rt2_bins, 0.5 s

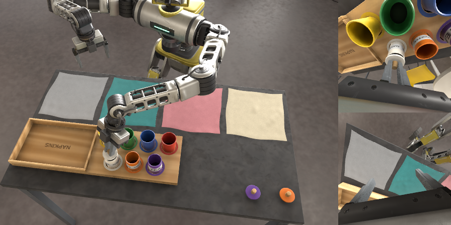R 341 -200 172, 0 0 -100, -87 50 0, 110. L 630 95 113, 36 -8 -93, 20 98 0, 15. Base. Camera 902 507 1003, -49 -29 -82, -51 86 0

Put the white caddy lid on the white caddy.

0 128 128 128 128 128 128 0 128 128 118 128 128 128 238 128 128 128
